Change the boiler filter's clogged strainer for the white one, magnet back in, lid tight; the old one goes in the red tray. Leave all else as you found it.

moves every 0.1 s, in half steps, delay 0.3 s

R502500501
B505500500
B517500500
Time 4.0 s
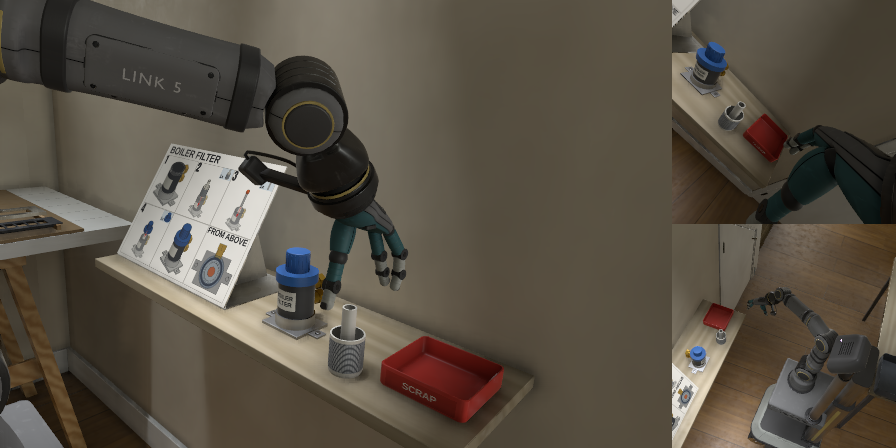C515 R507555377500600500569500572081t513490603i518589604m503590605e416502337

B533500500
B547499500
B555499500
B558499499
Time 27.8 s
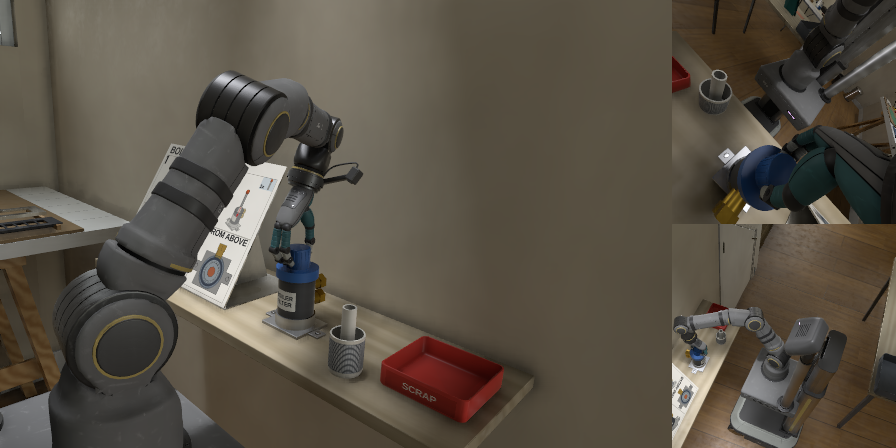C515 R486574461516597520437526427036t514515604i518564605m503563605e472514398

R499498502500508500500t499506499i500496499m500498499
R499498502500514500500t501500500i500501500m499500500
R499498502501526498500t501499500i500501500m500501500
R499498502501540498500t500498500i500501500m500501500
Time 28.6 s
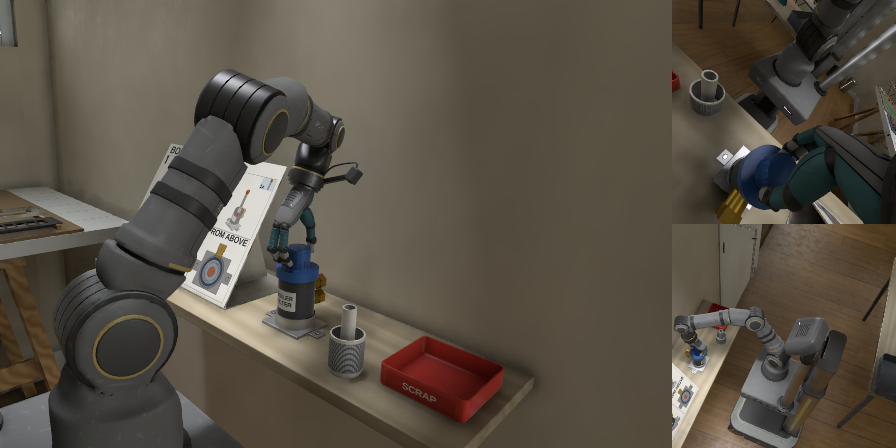C515 R486574461519596518429527435041t514513604i519566605m503566605e472513398

R501498504499640502500t499499500
R503498505500640500500t499500500i500499500
R505498504500638500500
R506498502500638500500t499501500
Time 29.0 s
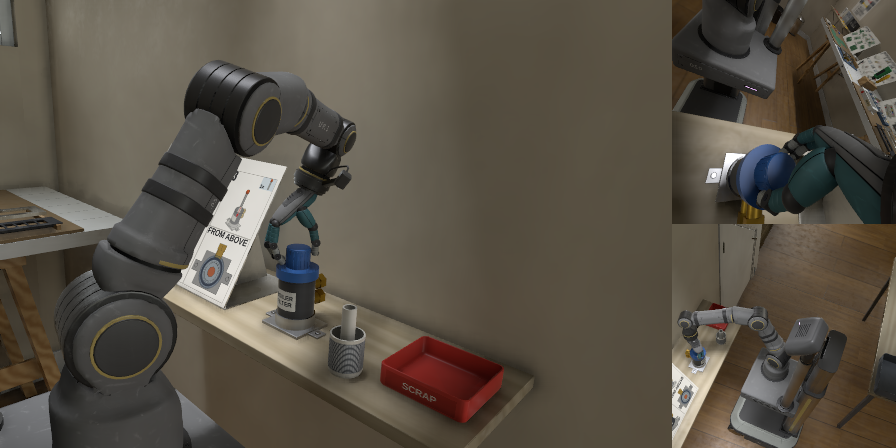C515 R486574461526596499404526505047t514509605i518569605m503569605e468509392

R506498502502638501500
R506500502502638501500
R506500502502638501500
R506500500500638500500
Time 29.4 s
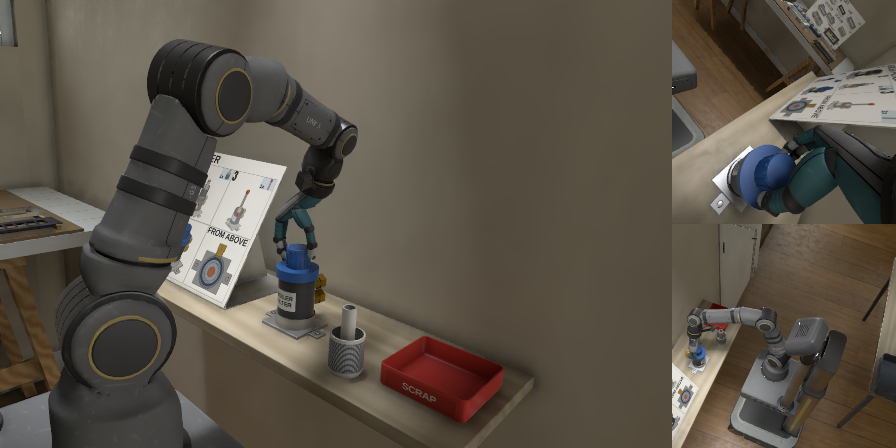C515 R486574462519596481432527568047t513509604i518569605m503569605e462506387

R506498500500640500500
R504498499500640500500
R505498497501640498500
R505498497501640498500
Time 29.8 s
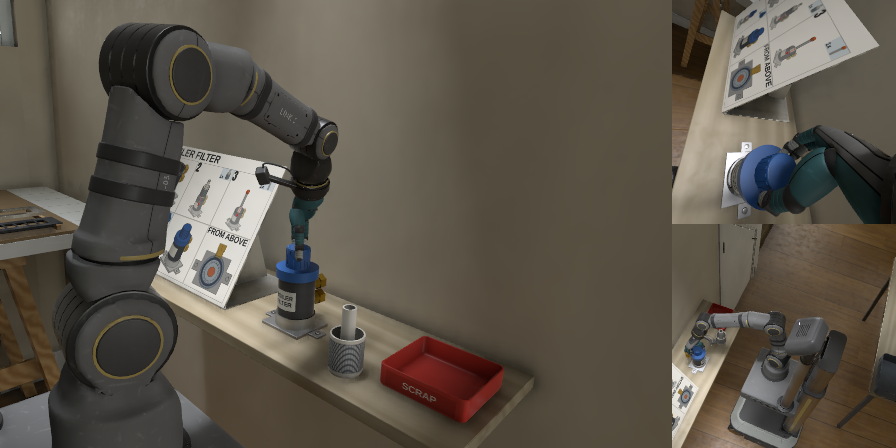C515 R487574461499596473504527596046t513510605i518569605m503569605e453503382

R505498497501640498500
R505498497501640498500
R504500495501640498500
R502500494501640498500
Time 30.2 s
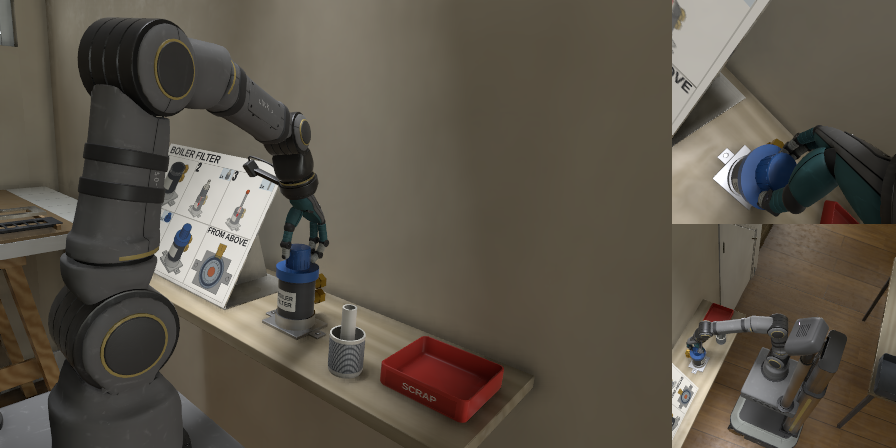C515 R486574461478596485580527554046t513510605i518569605m503569605e450503382

R500500494500640500500
R499500496500640500500
R497500495500640500500
R497500495498632499500
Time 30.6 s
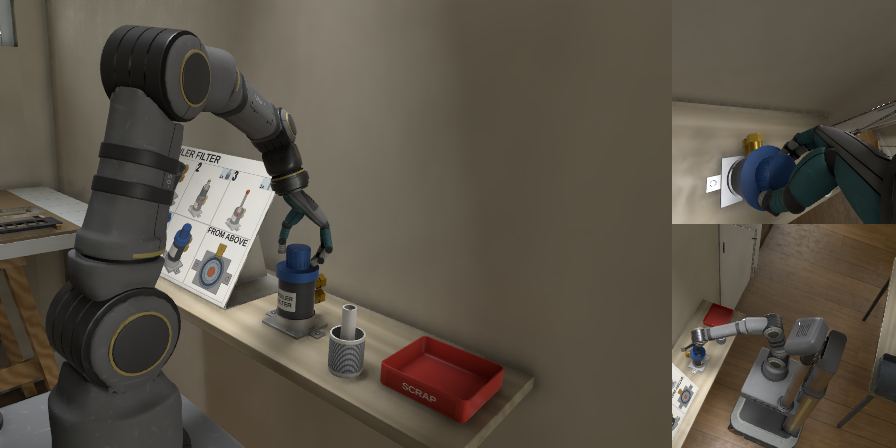C515 R487574461474596503596526487046t513510605i518569605m503569605e453504387

R499500496498592499500
R501500498498548499500
hold
hold
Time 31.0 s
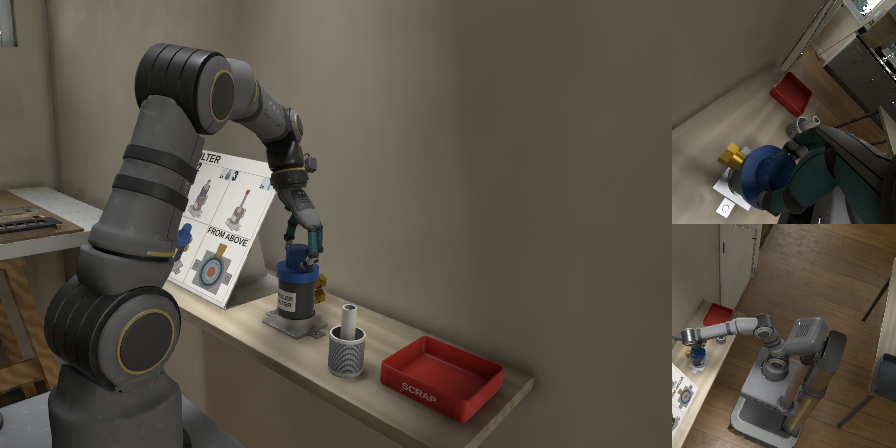C515 R486574461485596522555527421046t513510605i518569605m503569605e458507395

hold
R502500499502492501500t500503500i500497500m500497500
R502500499502486501500t500505500i500495500m500495500
R502500499500480500500t500505500i500495500m500495500
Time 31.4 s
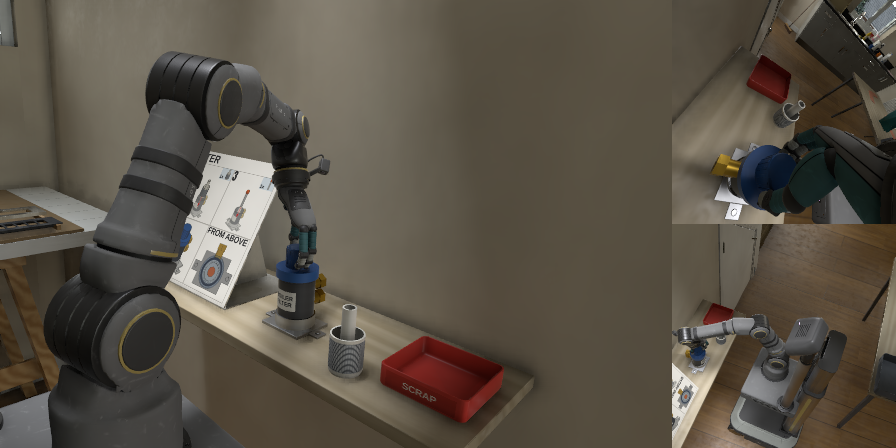C515 R486574461490597524537526411046t513510605i518569605m503569605e459509398

R502498501500478500500t500505500i500495500m500495500
R502500501500466500500t500499500i500501500m500498500
R504500501500450500500t500507499i500495499m500498499
R503500503500416500500t500516497i500489498m501495498
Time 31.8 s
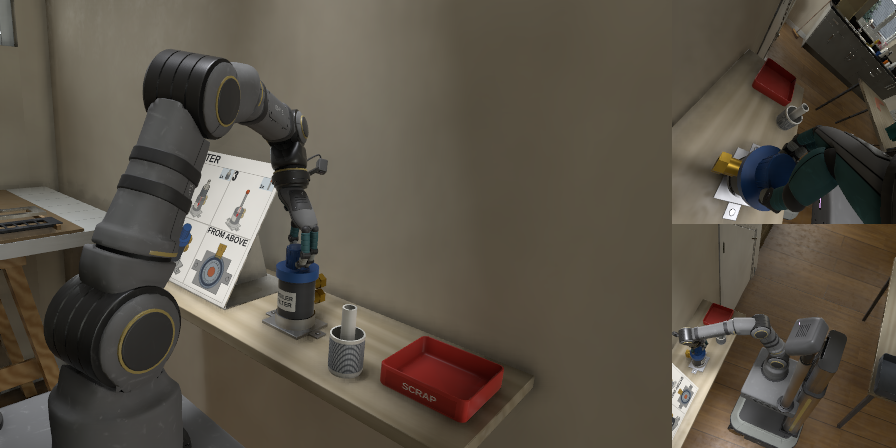C515 R486574461488597523545526415039t513513605i518565605m503564605e458508397

R505498506500384500500t501523495i499485497m501493498
R505498506502362501500t501521495
R503498505500354500500t502521495i499485497m500492498
R503498505500352500500
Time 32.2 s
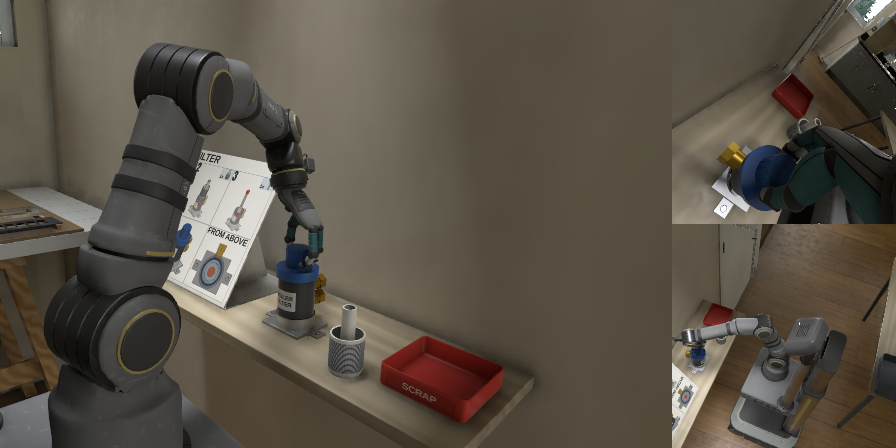C515 R486574461481597517571526435037t513515604i518565605m503564605e457507394

R500498506500352500500
R500498506499352502500
R498498506499352502500
R497498503499350502500
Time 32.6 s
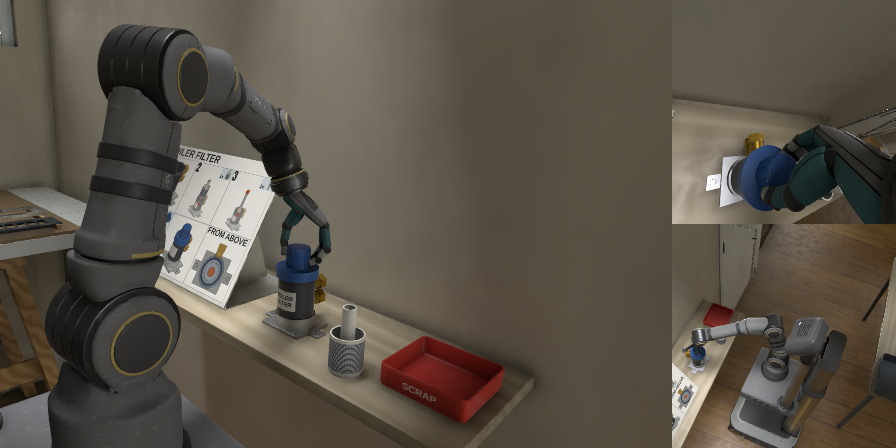C515 R486574461474597496596526512036t513515604i517564605m502563605e452503385

R497498503500350500500
R498498501500350500500
R496498501500350500500
R496498501499350502500
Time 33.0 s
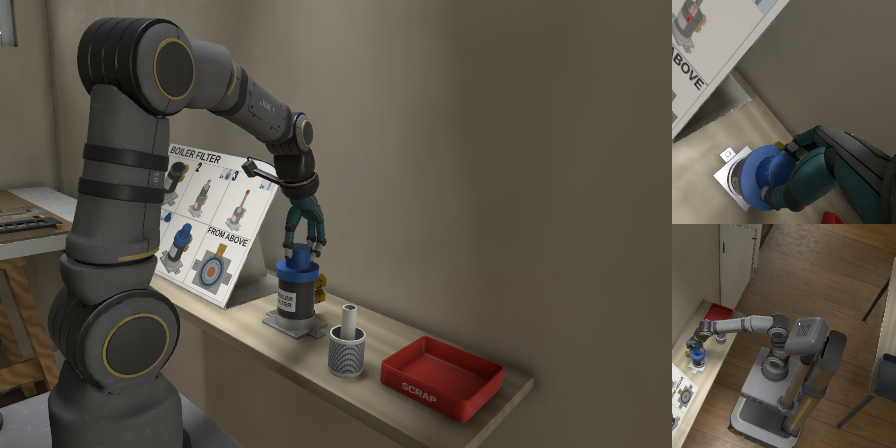C515 R486574461486596477551527581036t513515604i517564605m502563605e450502380

R496498499499350502500e559518532
R497498497499350502500t500522494i500485497
R497498497499350502500
R497498495498350499500
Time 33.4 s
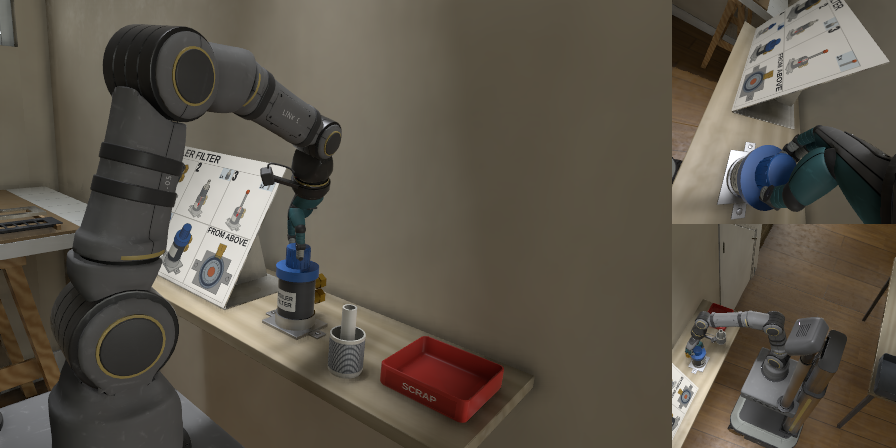C515 R486574461512596476459526587036t514515605i517564605m502563605e457504384

R497498495498350499500
R500498494498350499500t499521495
R502498492498350499500
R504496493498352499500
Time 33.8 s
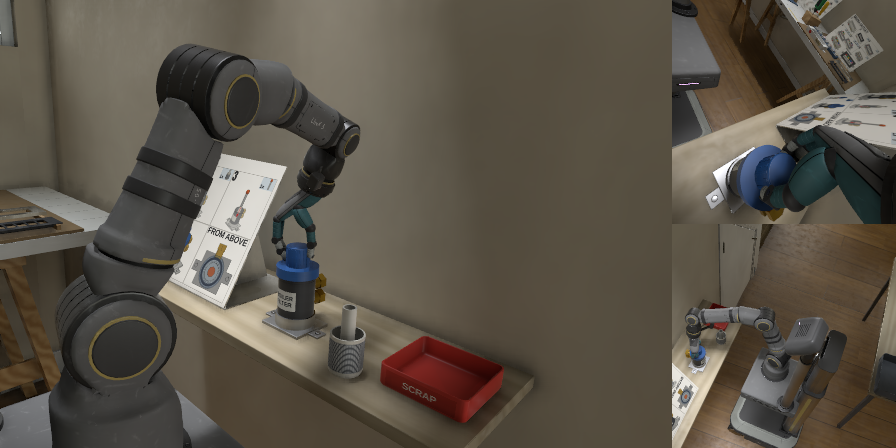C515 R486573461526597495406526523035t513515604i518564605m503563605e467509391

R506494493499360498500
R506494495498400499500
hold
R502498499499484498500
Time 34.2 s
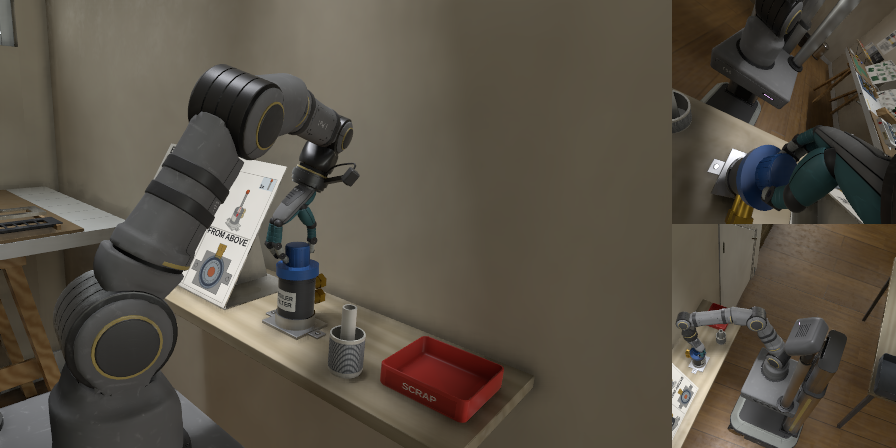C515 R486573461520596517422526443035t512515604i518564605m503563605e471513397

hold
R501498498
R502494499
R502468499500508500500
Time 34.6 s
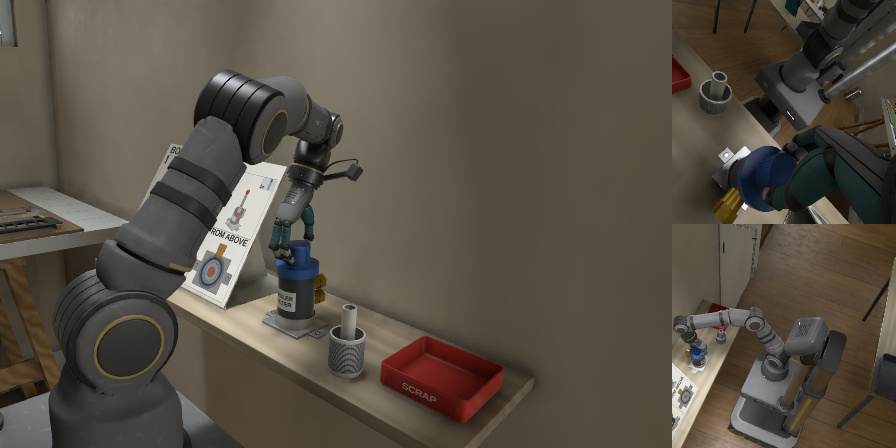C515 R486572461517596520437526427035t511515604i518564605m503563605e471514398

R507440498500520500500
R537428482498552501500
R573436465497584503500t503521495m501492498
R607474450497612503500
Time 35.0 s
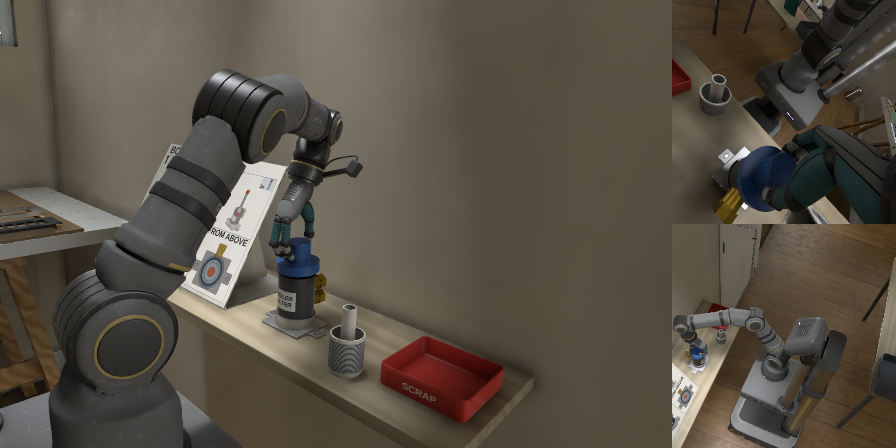C515 R486570461517596520436526428035t511516604i518564605m503563605e471513398

R616512447499624504500
R608556451499628504500
R594588459501630504500
R569620470501628504500
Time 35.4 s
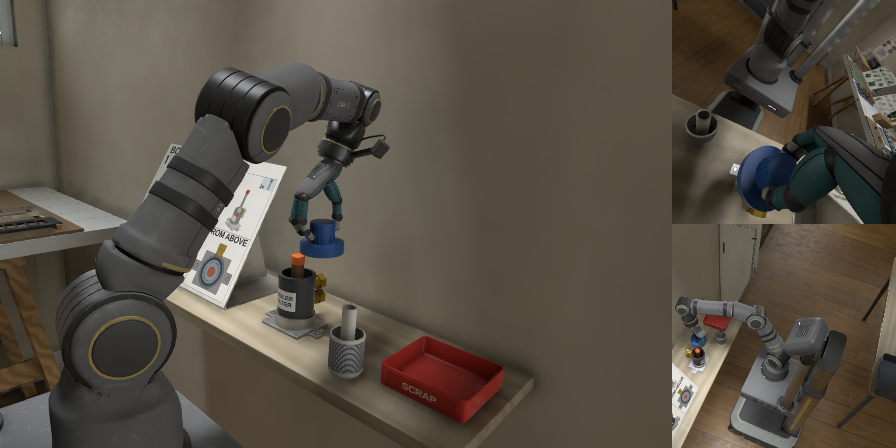C515 R501562454524597506406524477035t512515604i518564605m503563605e474513393

R550640479501620502500
R529636486501594502500
R515616492502562501500
R505580497502532501500
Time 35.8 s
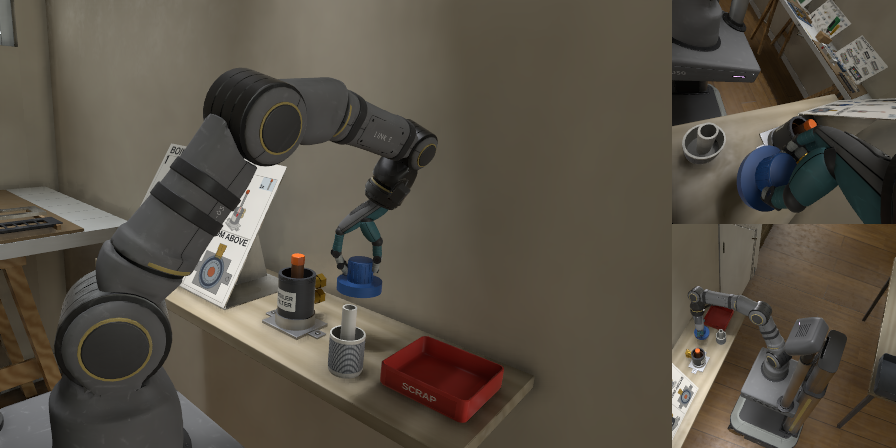C515 R515580448519598489415522549035t512515604i518564605m503563605e477513388

R500552500501512498500
R499526502
hold
hold
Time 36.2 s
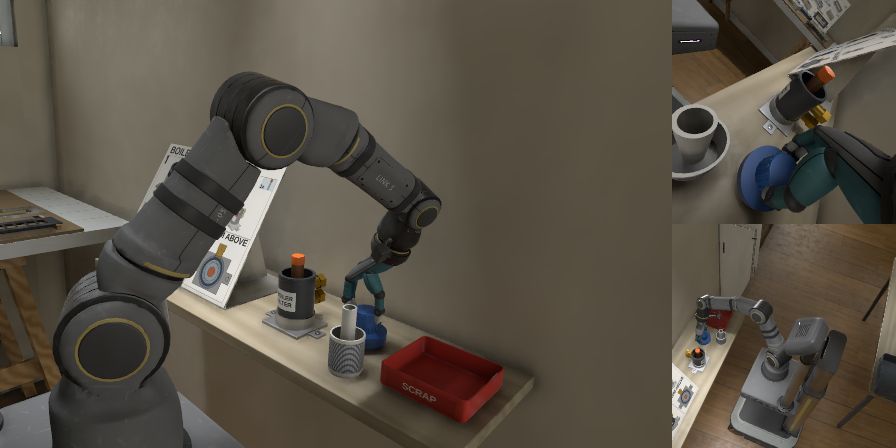C515 R517596446514598484432521570035t512515604i518564605m503563605e479513387

hold
R500500500t501511498i500492499m500496499
Rt500501500i500500501m500499500
R500498500t500499500i500501500m500501500
R500492500t500499500i500501500m500502500
R500470500t500499500i500502500m500502500
R499440502t500498500i500503500m500503500
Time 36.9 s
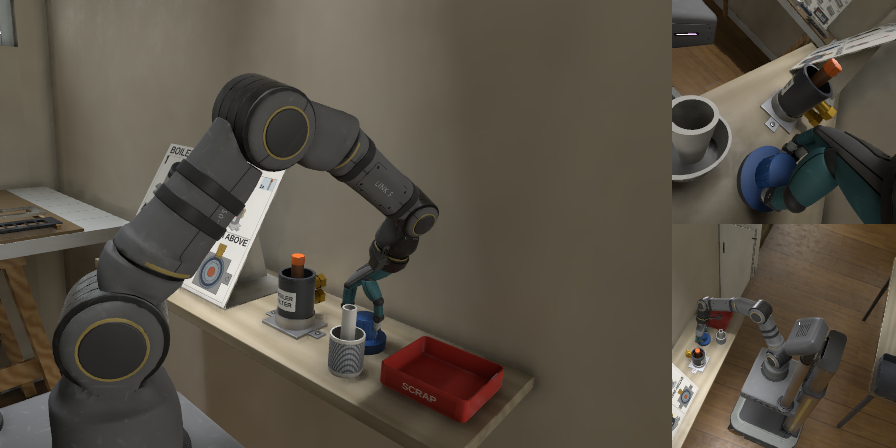C515 R517598447515598484433522571038t512513604i518565606m503564605e479514387

R493402504505500504500t500492500i500507500m500506500
R478376510508500509500t501494500i500505500
R447374524513500512500i499502500
R417390540516500515500
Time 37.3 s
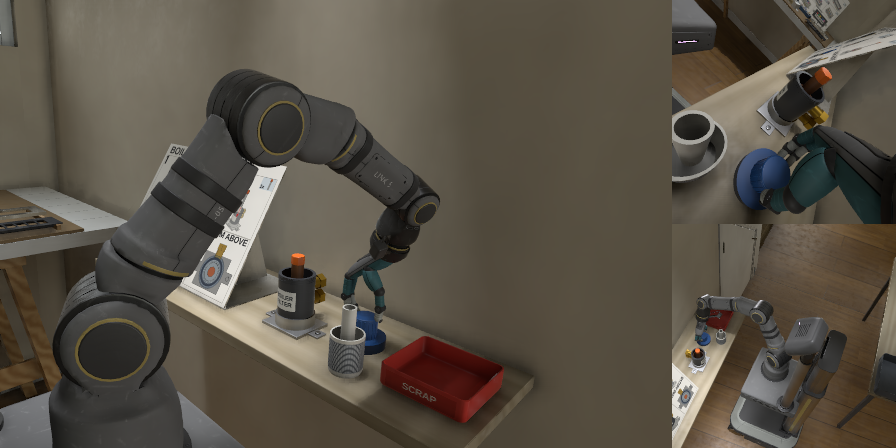C515 R516592447515598484433521571043t512512604i518568606m503567605e478513387

R388426554518500516500
R376458559516500517500
R390486553513500514500
R415502542
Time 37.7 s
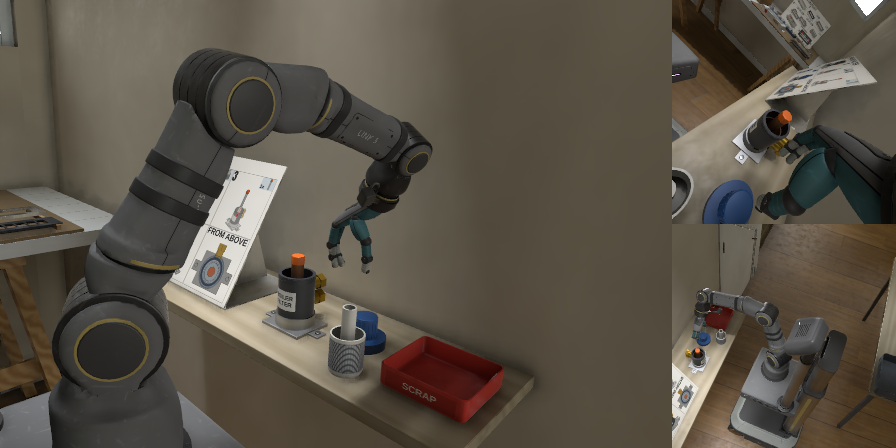C515 R506571452508599492432511572052t513507604i517572606m503571605e470508384

R451506523505500506500
R478504510
hold
hold
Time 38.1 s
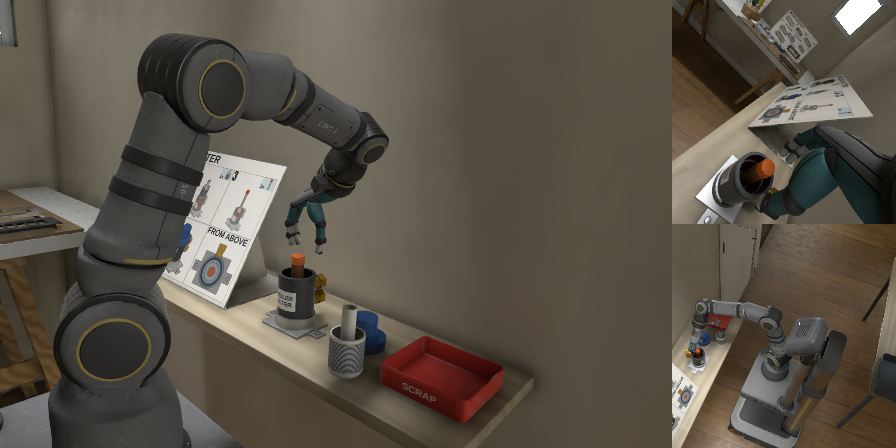C515 R488569461501600499431502573052t513507604i517571606m503571605e462505383

hold
R500510500t500506500i500496500m501495500
R500520500
R500528500t500506500m500495500
R502532499t500505500i500495500m500495500
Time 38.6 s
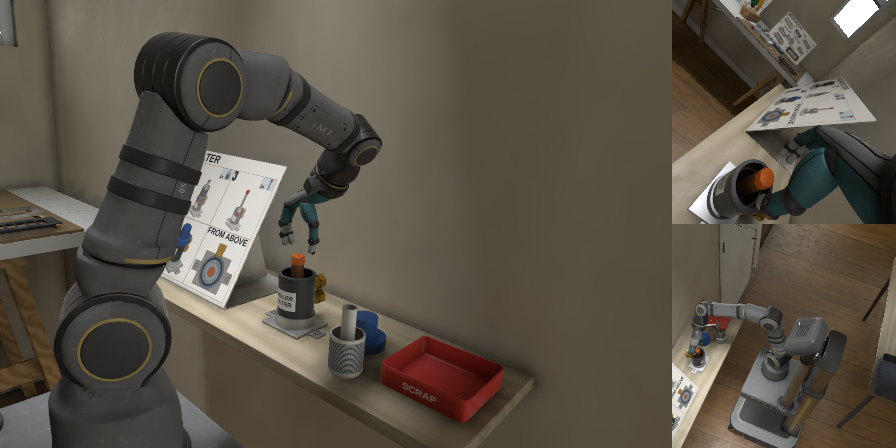C515 R486569461500600500431500572052t513507604i517571606m503571605e462505383

R502532499t500504500m500495500
R501532498t500504500i500495500m500495500
R500528500t500504500i500494500m500495500
R500524500t500504500i500494500m500495500
